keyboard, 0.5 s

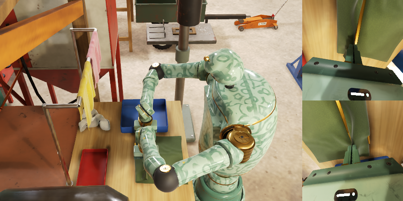R -27 1172 1016, 1 100 0, -100 1 -1, 2. L -22 1173 858, 1 100 1, 100 -1 1, 2. Base. Camera 1235, 0 66 75, 100 0 0

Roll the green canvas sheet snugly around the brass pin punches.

R> d19 f4 s1 x2 L> d19 f3 x2
